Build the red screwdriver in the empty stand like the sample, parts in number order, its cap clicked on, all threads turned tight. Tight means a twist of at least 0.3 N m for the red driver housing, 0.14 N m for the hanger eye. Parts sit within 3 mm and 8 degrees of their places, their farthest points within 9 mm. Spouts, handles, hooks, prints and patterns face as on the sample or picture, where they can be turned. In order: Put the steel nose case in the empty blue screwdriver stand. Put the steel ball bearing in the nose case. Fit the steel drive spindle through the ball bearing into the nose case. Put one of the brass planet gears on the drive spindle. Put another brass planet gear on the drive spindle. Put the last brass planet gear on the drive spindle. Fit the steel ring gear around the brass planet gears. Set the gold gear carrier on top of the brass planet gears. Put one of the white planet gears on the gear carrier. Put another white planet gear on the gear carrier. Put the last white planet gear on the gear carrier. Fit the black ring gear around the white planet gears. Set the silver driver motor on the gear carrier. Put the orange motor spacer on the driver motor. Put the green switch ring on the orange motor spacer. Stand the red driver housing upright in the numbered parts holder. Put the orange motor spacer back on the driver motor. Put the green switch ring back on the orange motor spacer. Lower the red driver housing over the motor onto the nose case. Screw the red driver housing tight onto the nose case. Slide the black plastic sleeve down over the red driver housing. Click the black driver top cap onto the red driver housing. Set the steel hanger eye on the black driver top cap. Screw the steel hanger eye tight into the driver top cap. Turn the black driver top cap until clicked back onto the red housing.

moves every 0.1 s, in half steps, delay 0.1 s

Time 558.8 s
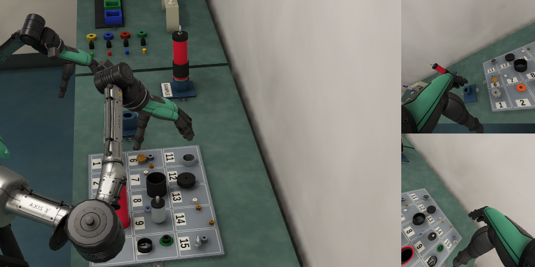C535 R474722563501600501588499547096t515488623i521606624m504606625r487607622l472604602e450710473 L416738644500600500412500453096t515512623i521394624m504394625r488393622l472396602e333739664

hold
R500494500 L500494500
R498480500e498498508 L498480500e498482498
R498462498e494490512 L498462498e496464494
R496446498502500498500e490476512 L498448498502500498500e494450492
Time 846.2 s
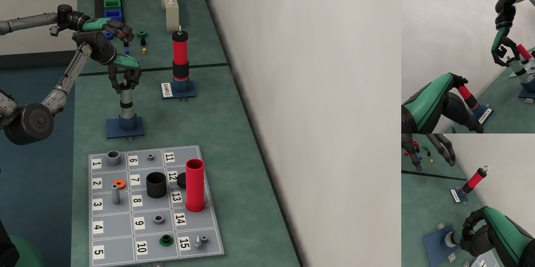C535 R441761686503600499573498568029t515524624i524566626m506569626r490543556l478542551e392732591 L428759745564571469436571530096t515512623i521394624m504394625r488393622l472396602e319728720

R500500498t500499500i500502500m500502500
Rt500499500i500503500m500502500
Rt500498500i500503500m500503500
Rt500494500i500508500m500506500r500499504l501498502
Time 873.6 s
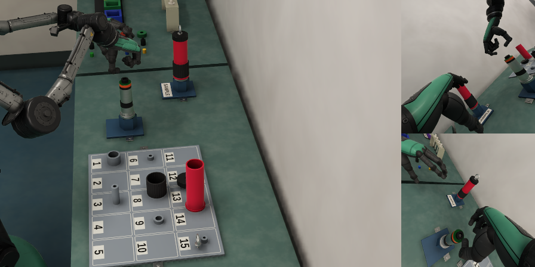C535 R442746685500600500573500568024t518520612i516576616m506543583r490540566l479539560e396727592 L428759745564570469436571530096t515512623i521394624m504394625r488393622l472396602e319728720

Rt498472507i505522505m501557535
Ri506509500m502546515
Rt498492498i504504499m501527501
Rt499497499i502503499
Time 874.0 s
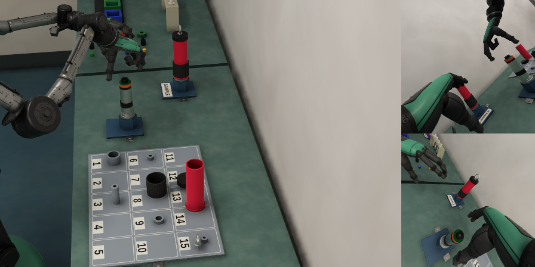C535 R442747685500600500573500568096t516490624i523603625m506601626r490540566l479539560e396727592 L428759745564571469436571530096t515512623i521394624m504394625r488393622l472396602e319728720

hold
R500496498t499508501i500495501m500497500
R506484490t499514501i500488501m500491500
R515470473500504500500t500516501i500486501m500487500
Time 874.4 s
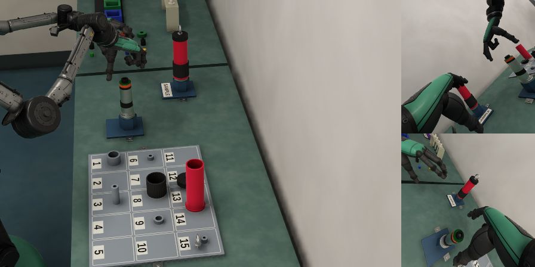C535 R442746685500600500573500568095t515493624i524601625m506604625r490540566l479539560e396727592 L428759745564571469436571530096t515512623i521394624m504394625r488393622l472396602e319728720

R530468445500508500500t500513500i500489500m500488500
R545476420500512500500t500506500i500490500m500488500
R552488404500514500500t500506500i500496500m500490500
R554496402500514500500i500496500m500495500
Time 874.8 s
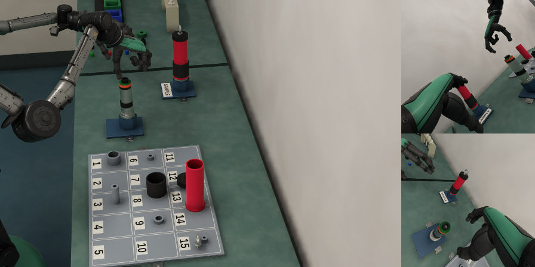C535 R449741672500600500577499563064t515507624i524585626m506588625r490540566l479539560e398726586 L428759745564570469436571530096t515512623i521394624m504394625r488393622l472396602e319728720

R554504402500516500500i500500499m501500500
R554506402498516500500t500505500i500497500m500499500r500501498l500500498
R554506400498516500500t500501500i500499500m500499500r499500500l500499500
R556506400498514500500t500504500i500497500m500496500r500500499l500500499
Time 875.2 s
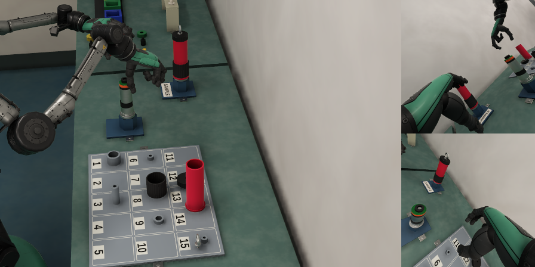C535 R460741652500600500584500554056t515513624i524583625m506585625r490540565l479539559e398726573 L428759745564570469436571530096t515512623i521394624m504394625r488393622l472396602e319728720

R554506402500514500500t500498500i500499500m500499500r500500501l500500501
R554506402500516500500i500501500
R554508402500516500500i500501500
R554508402498514500500
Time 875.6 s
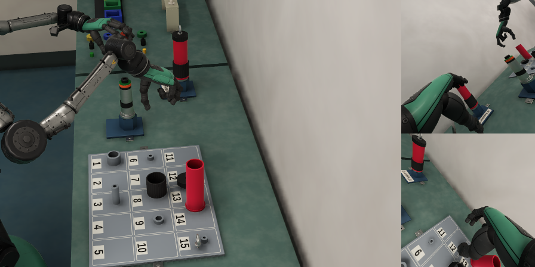C535 R471743632500600501589500545056t515512624i524583625m506583625r490540566l479539560e396724562 L428759745564570469436571530096t515512623i521394624m504394625r488393622l472396602e319728720

R556506402498514500500
R554506402500516500500
R554510402500516500500
R552516404500514500500
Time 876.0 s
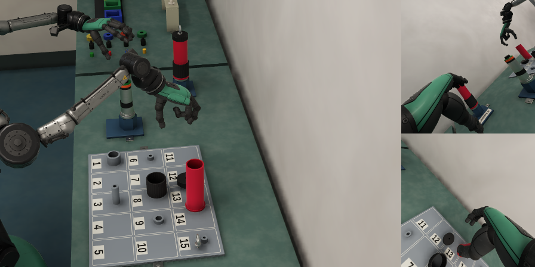C535 R483744611500600501594500535057t515511624i524583625m506583625r490540566l479539560e395721554 L428759745564570469436571530096t515512623i521394624m504394625r488393622l472396602e319728720

R551524410500514498500
R545534418498514498500
R530538445
R515536471500504500500
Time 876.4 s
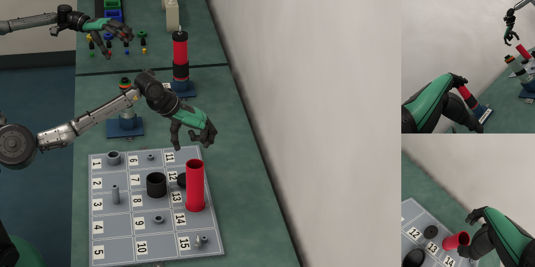C535 R492750594500600500596500526057t515511624i524583625m506583625r490540566l479539560e395719550 L428759745564570469436571530096t515512623i521394624m504394625r488393622l472396602e319728720

R504524492
hold
hold
hold
hold
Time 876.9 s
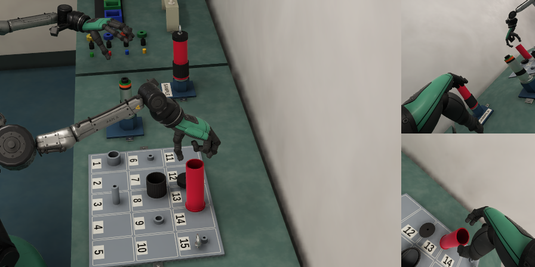C535 R493754592500600500597500526057t515511624i524583625m506583625r490540566l479539560e394719550 L428759745564570469436571530096t515512623i521394624m504394625r488393622l472396602e319728720

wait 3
R502510498
R504524496
R504534498
R502536498
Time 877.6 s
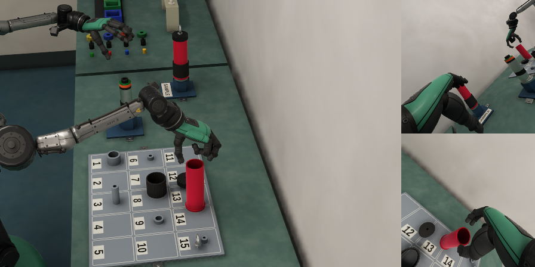C535 R494757591500600500597500526057t515511624i524583625m506583625r490540566l479539560e394720550 L428759745564570469436571530096t515512623i521394624m504394625r488393622l472396602e319728720

R500532500
R498526500
R498514500
hold
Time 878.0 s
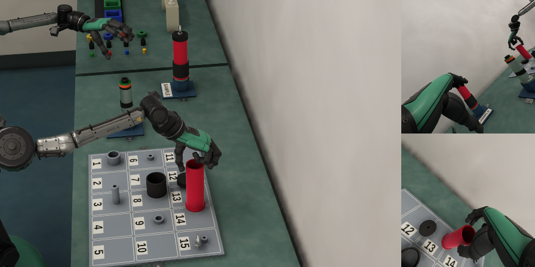C535 R494764591500600500597500526057t515511624i524583625m506583625r490540566l479539560e393721551 L428759745564571469436571530096t515512623i521394624m504394625r488393622l472396602e319728720

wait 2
Rt500505500i500495500m500495500
hold
Rt500505500i500495500m500495500
Rt500504500i500495500m500495500
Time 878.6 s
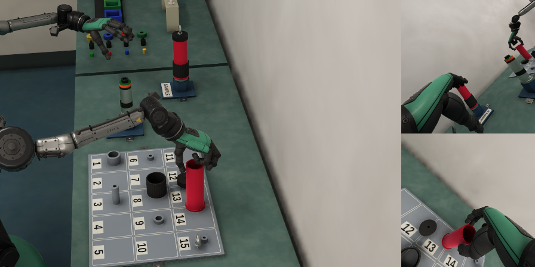C535 R494764591500600500597500526050t515514624i524579625m506579625r490540566l479539560e393721551 L428759745564571469436571530096t515512623i521394624m504394625r488393622l472396602e319728720

Rt500504500i500495500m500495500
Rt500504500i500495500m500495500
Rt500499500i500495500m500501500
Rt500501500i500499500m500499500
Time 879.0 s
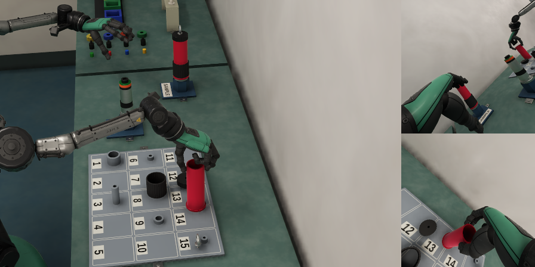C535 R494764591500600500597500526042t515517625i524573625m506575625r490540566l479539560e393721551 L428759745564571469436571530096t515512623i521394624m504394625r488393622l472396602e319728720

Rt500509499i500497500m500496499r500500499l500500499
Rt501518497i499494499m500492498r500500497l500500497
Rt501522495i499491498m500490497l501500497
Rr500500497
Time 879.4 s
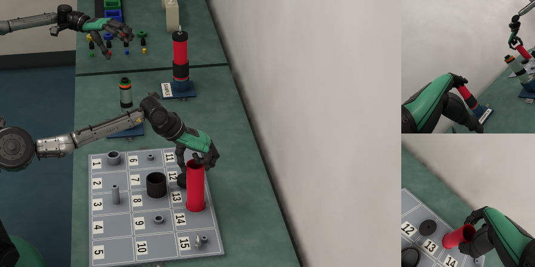C535 R494764591500600500597500526041t515518624i524572626m506575625r490540565l479539558e393721551 L428759745564571469436571530096t515512623i521394624m504394625r488393622l472396602e319728720

Rt501521496i499489498m499488497r500500497l501501498
Rr500500497l500500498
Rr500500497l500500498
Rt502521495r500500497l500500498
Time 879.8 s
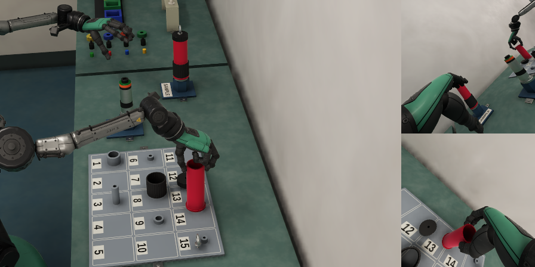C535 R494764591500600500597500526039t515518624i524572626m506574625r490540561l479539555e393721551 L428759745564571469436571530096t515512623i521394624m504394625r488393622l472396602e319728720

hold
R500490500r500501498l500501498
R500472502
R493450514500492500500
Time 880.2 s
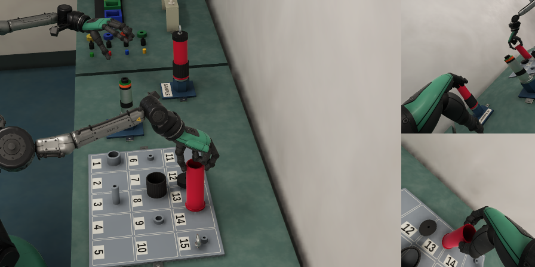C535 R494763591500600500597500526039t516519624i524571626m505574625r491541558l479540553e393721551 L428759745564571469436571530096t515512623i521394624m504394625r488393622l472396602e319728720

R479436535498480500500m501489497r499501499l500501499
R468436555500470500500
R462444565500464500500
R461454570500460500500r500501499
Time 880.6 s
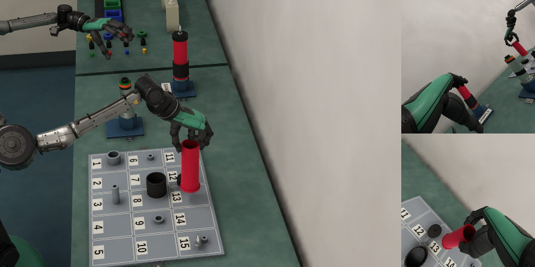C535 R490751599500600500592500540039t516519624i524571626m506574625r490541557l478541552e394719550 L428759745564571469436571530096t515512623i521394624m504394625r488393622l472396602e319728720

R459462570500460502500
R459466572500460502500
R459466572502460502500
R459466572502460500500
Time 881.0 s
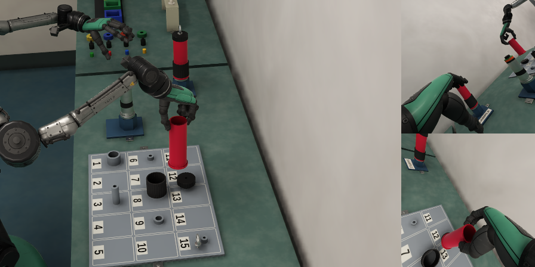C535 R481743614500600499577500564039t516519624i524571626m506574625r490542556l478541551e396718551 L428759745564571469436571530096t515512623i521394624m504394625r488393622l472396602e319728720

R461468570502460500500
R461468570500460502500
R461466570500460502500
R461466570500462502500
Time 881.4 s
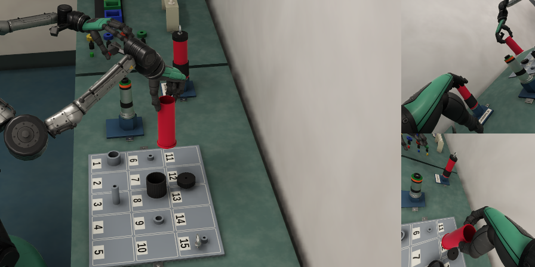C535 R473736628500600500556500583039t516519624i524571626m506574625r490542556l478541551e400717556 L428759745564571469436571530096t515512623i521394624m504394625r488393622l472396602e319728720

R459466572502460500500
R459466572502460500500
R459466570500460502500
R461466570500462502500
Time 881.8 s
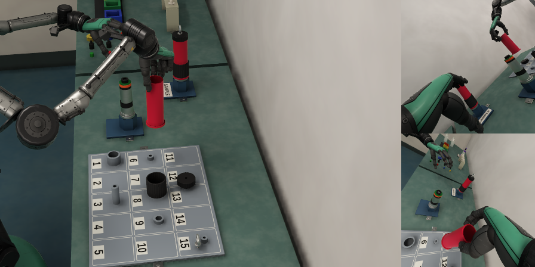C535 R465729643500600500530500595039t516519624i524571626m506574625r490542556l478541551e405716564 L428759745564571469436571530096t515512623i521394624m504394625r488393622l472396602e319728720

R461468570502462502500
R461468570502460500500
R461466570500460500500
R461466572500460500500
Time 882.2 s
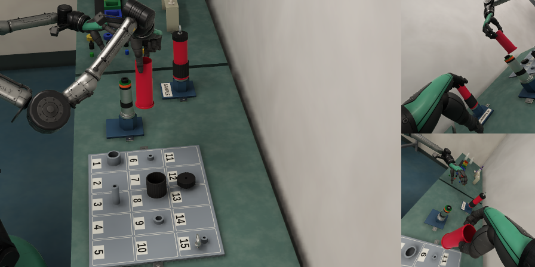C535 R457723657500600500502500600039t516519624i524571626m506574625r490542556l478541551e409713575 L428759745564571469436571530096t515512623i521394624m504394625r488393622l472396602e319728720

R461466572500462500500
R461468570502462502500
R460470568502462502500
R460478568502462500500
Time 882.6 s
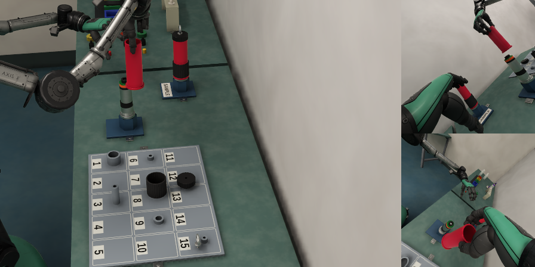C535 R448716672499600500474500597039t516519624i524571626m506574625r490542556l478541551e412707589 L428759745564571469436571530096t515512623i521394624m504394625r488393622l472396602e319728720

R460488568500462500500
R468506553500470500500
R481524533500482500500
R493528514502492500500
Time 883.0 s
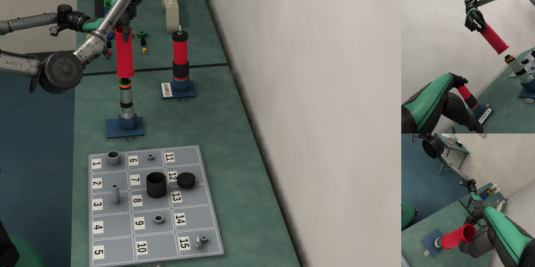C535 R441716684500600500452500588039t516519624i524571626m506574625r490542556l478541551e413702602 L428759745564570469436571530096t515512623i521394624m504394625r488393622l472396602e319728720

R498518504
hold
hold
hold
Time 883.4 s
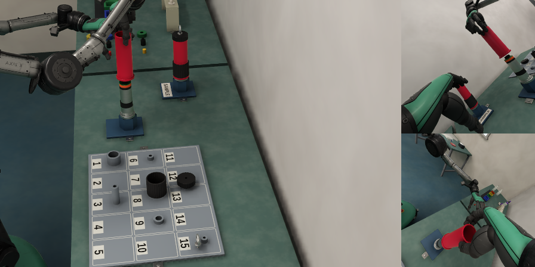C535 R441719685500600500450499587039t516519624i524571626m506574625r490542556l478541551e412703603 L428759745564571469436571530096t515512623i521394624m504394625r488393622l472396602e319728720

hold
R500498498
hold
hold
hold
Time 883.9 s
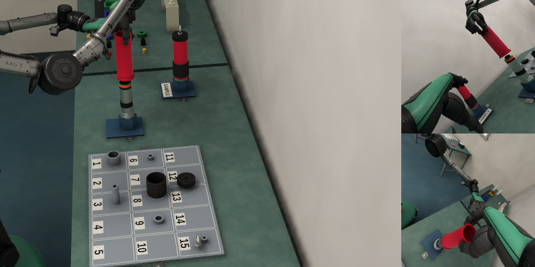C535 R441719685500600500451499587039t516519624i524571626m506574625r490542556l478541551e412703603 L428759745564571469436571530096t515512623i521394624m504394625r488393622l472396602e319728720

R494502498502500498500i498489497r500501499
R492506496504500498500
R494508496
R498510498
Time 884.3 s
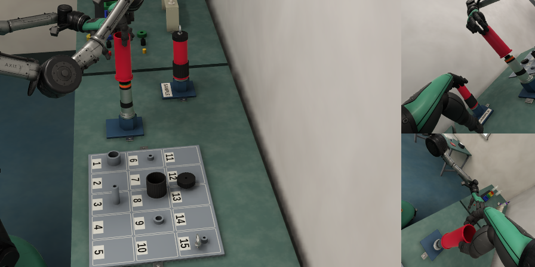C535 R440720685501600502451499587039t516519624i524571625m506574625r490543556l478541551e411705602 L428759745564570469436571530096t515512623i521394624m504394625r488393622l472396602e319728720

R498516500
R500522500
R500520500
R500514500
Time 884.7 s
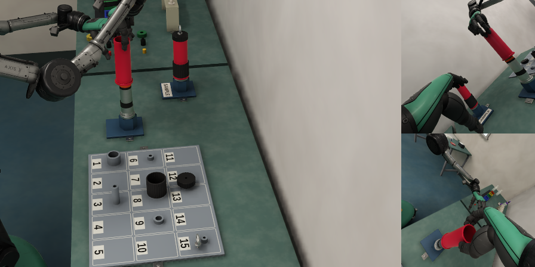C535 R440723685501600502451498587039t516519624i524571625m506574625r490543556l478541551e411707601 L428759745564571469436571530096t515512623i521394624m504394625r488393622l472396602e319728720

R498510500
hold
R500500500
hold
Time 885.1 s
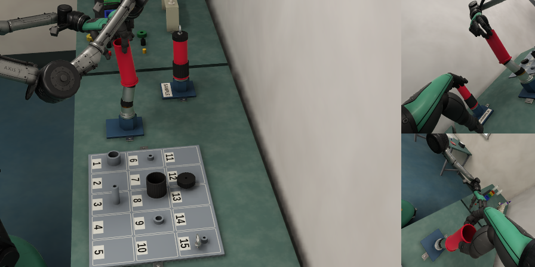C535 R440725685501600502451498587039t516518624i524571625m506574625r490543556l478541551e410707601 L428759745564571469436571530096t515512623i521394624m504394625r488393622l472396602e319728720

R500500498
R500514498
R500528500
R500544500
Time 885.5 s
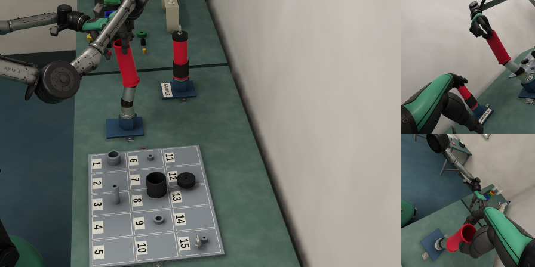C535 R440726685501600502451498587039t516518624i524571625m506574625r490543556l478541551e410708600 L428759745564570469436571530096t515512623i521394624m504394625r488393622l472396602e319728720

R498554500
R500562498
R502564500
R502558496t499518496m499490498
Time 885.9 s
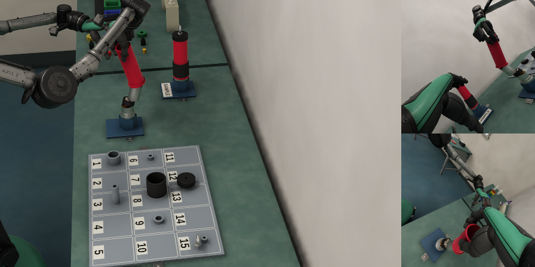C535 R439733685502600504450497587030t518522624i523563623m507572625r490543555l478541551e409711600 L427759745564570469436571530096t515512623i521394624m504394625r488393622l472396602e319728720

R504562494
R508562494i500498500
hold
R508562494
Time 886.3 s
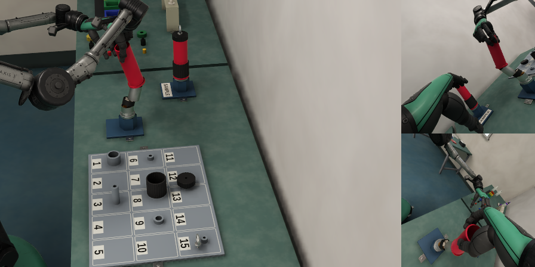C535 R439733686504600507450496587028t521522624i523562623m507569625r490543554l478541551e408712599 L427758745564570469437571530096t515512623i521394624m504394625r488393622l472396602e319728720

hold
R508504504500500502500
L508506504
hold
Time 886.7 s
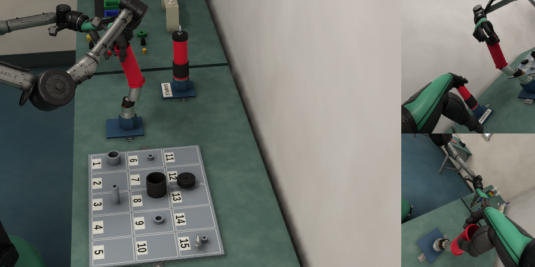C535 R439733686504600508450496586024t520526623i523562624m506570625r490543555l478541551e408712599 L427759745564570469436571530096t515512623i521394624m504394625r488393622l472396602e319728720

Rt499511497i500495499m500492498
Ri500495499
Rt500505499i499495499m500495499
Rt500504500i499496500m500496500 L498498498
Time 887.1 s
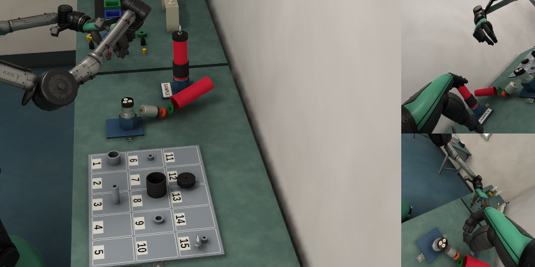C535 R440734686503600507450496587000t517543619i523556623m506558622r490543555l478541551e408712599 L428759745564570469436571530096t515512623i521394624m504394625r488393622l472396602e319728720

Rt498490505i501503503m500502503r500497511l501498508
Rt498492505i501502502m500501503
Rt498496503i501500501m500499502
Rt499502501i501497500m500497501
